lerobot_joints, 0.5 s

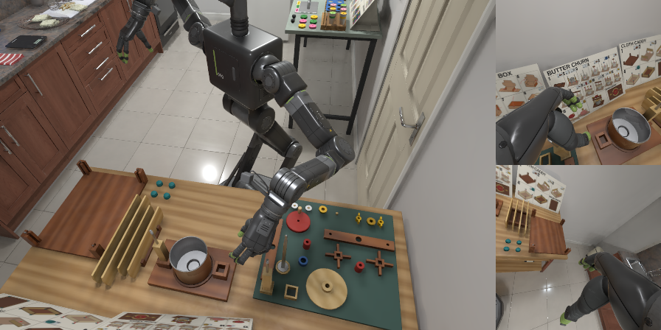R joints 40 115 -3 138 107 -72 44, 271 -317 437, 0 0 -100, 100 0 0, 96, tips 15 -12 123, 21 106 124, 4 106 125, -13 107 122, -28 104 102. L joints 9 64 16 93 66 -69 40, 474 529 278, 28 -42 -86, -83 -56 0, 50, tips 15 -14 124, 24 -79 126, 7 -79 125, -10 -40 66, -21 -39 59. Torso joints 372. Base. Camera 696 861 1042, -42 -52 -74, -74 67 -4
{"right_j1.pos": 40.3, "right_j2.pos": 114.8, "right_j3.pos": -3.3, "right_j4.pos": 138.3, "right_j5.pos": 107.3, "right_j6.pos": -71.8, "right_j7.pos": 44.2, "right_grip.pos": 100, "right_thumb_x.pos": 14.9, "right_thumb_y.pos": -12.0, "right_thumb_z.pos": 123.1, "right_index_x.pos": 21.1, "right_index_y.pos": 105.6, "right_index_z.pos": 124.2, "right_middle_x.pos": 4.0, "right_middle_y.pos": 106.3, "right_middle_z.pos": 125.3, "right_ring_x.pos": -12.5, "right_ring_y.pos": 106.7, "right_ring_z.pos": 121.6, "right_little_x.pos": -28.2, "right_little_y.pos": 104.4, "right_little_z.pos": 102.2, "left_j1.pos": 9.3, "left_j2.pos": 64.0, "left_j3.pos": 16.3, "left_j4.pos": 92.9, "left_j5.pos": 66.4, "left_j6.pos": -69.0, "left_j7.pos": 39.8, "left_grip.pos": 52, "left_thumb_x.pos": 15.3, "left_thumb_y.pos": -14.1, "left_thumb_z.pos": 124.2, "left_index_x.pos": 23.5, "left_index_y.pos": -79.3, "left_index_z.pos": 125.5, "left_middle_x.pos": 6.6, "left_middle_y.pos": -79.2, "left_middle_z.pos": 125.3, "left_ring_x.pos": -10.1, "left_ring_y.pos": -40.4, "left_ring_z.pos": 65.8, "left_little_x.pos": -21.4, "left_little_y.pos": -38.6, "left_little_z.pos": 59.5, "t1.pos": 371.7, "forward.pos": 0.0, "left.pos": 0.0, "turn_left.pos": 0.0}

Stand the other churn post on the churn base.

{"right_j1.pos": 40.2, "right_j2.pos": 114.8, "right_j3.pos": -3.3, "right_j4.pos": 138.3, "right_j5.pos": 107.2, "right_j6.pos": -71.8, "right_j7.pos": 44.2, "right_grip.pos": 100, "right_thumb_x.pos": 14.9, "right_thumb_y.pos": -12.0, "right_thumb_z.pos": 123.1, "right_index_x.pos": 21.1, "right_index_y.pos": 105.6, "right_index_z.pos": 124.3, "right_middle_x.pos": 3.9, "right_middle_y.pos": 106.3, "right_middle_z.pos": 125.3, "right_ring_x.pos": -12.6, "right_ring_y.pos": 106.7, "right_ring_z.pos": 121.6, "right_little_x.pos": -28.2, "right_little_y.pos": 104.3, "right_little_z.pos": 102.2, "left_j1.pos": -1.4, "left_j2.pos": 62.4, "left_j3.pos": 32.7, "left_j4.pos": 85.5, "left_j5.pos": 71.9, "left_j6.pos": -70.9, "left_j7.pos": 24.9, "left_grip.pos": 53, "left_thumb_x.pos": 15.3, "left_thumb_y.pos": -14.2, "left_thumb_z.pos": 124.2, "left_index_x.pos": 23.5, "left_index_y.pos": -79.4, "left_index_z.pos": 125.5, "left_middle_x.pos": 6.6, "left_middle_y.pos": -79.3, "left_middle_z.pos": 125.2, "left_ring_x.pos": -10.1, "left_ring_y.pos": -40.5, "left_ring_z.pos": 65.6, "left_little_x.pos": -20.8, "left_little_y.pos": -38.6, "left_little_z.pos": 59.0, "t1.pos": 371.7, "forward.pos": -0.1, "left.pos": 0.1, "turn_left.pos": 0.0}
